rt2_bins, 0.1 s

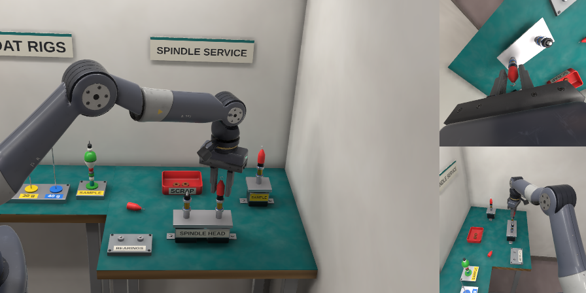R 664 55 152, -2 0 -100, -76 65 1, 28. Base. Camera 186 -1042 921, 34 81 -48, 93 -36 6

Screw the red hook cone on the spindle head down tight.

0 128 128 128 129 128 170 190 128 128 128
